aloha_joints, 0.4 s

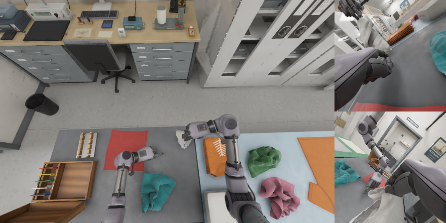R joints 4 10 110 80 -105 -72, 367 -107 1053, -7 48 -87, -16 86 48, 0, tips 15 37 125, 21 49 125, 5 51 126, -12 43 56, -28 40 51. L joints -13 -1 89 59 -68 -93, 311 83 827, 11 -34 -93, -28 89 -36, 0, tips 33 -78 94, 26 -110 121, 5 -40 64, -11 -37 59, -27 -37 55. Torso joints 647. Base. Camera 220 -2 1737, 41 -1 -91, -3 -100 0
[-0.222, -0.019, 1.558, 1.036, -1.186, -1.619, 0.00, 0.033, -0.078, 0.094, 0.026, -0.110, 0.121, 0.005, -0.040, 0.064, -0.011, -0.037, 0.059, -0.027, -0.037, 0.055, 0.067, 0.167, 1.916, 1.400, -1.826, -1.252, 0.00, 0.015, 0.037, 0.125, 0.021, 0.049, 0.125, 0.005, 0.051, 0.126, -0.012, 0.043, 0.056, -0.028, 0.040, 0.051, 0.647, 0.000, 0.000, 0.000]

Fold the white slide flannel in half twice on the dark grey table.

[-0.221, -0.018, 1.557, 1.037, -1.187, -1.619, 0.00, 0.033, -0.079, 0.094, 0.026, -0.109, 0.121, 0.005, -0.040, 0.064, -0.011, -0.037, 0.060, -0.027, -0.037, 0.055, 0.149, 0.057, 1.739, 1.212, -1.849, -1.391, 0.00, 0.018, 0.067, 0.113, 0.020, 0.035, 0.120, 0.005, 0.036, 0.118, -0.012, 0.044, 0.056, -0.027, 0.040, 0.051, 0.647, 0.000, 0.000, 0.000]
